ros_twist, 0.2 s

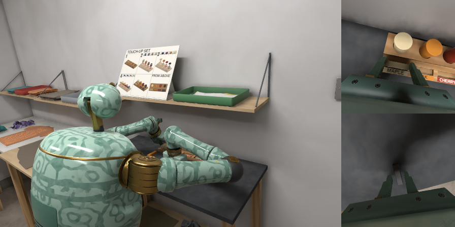R 403 -125 31, 0 1 -100, -12 -99 -1, 31. L 638 130 44, 56 0 -83, 0 -100 0, 63. Base. Camera -309 -704 613, 74 61 -28, 61 -79 -9

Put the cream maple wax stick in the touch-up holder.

right_twist: {linear: {x: 0.000, y: 0.000, z: 0.000}, angular: {x: 0.00, y: 0.00, z: 0.00}}
right_gripper: {position: 0.031}
left_twist: {linear: {x: 0.000, y: 0.001, z: -0.018}, angular: {x: 0.00, y: 0.00, z: 0.00}}
left_gripper: {position: 0.053}
cmd_vel: {linear: {x: 0.000, y: 0.000}, angular: {z: 0.00}}
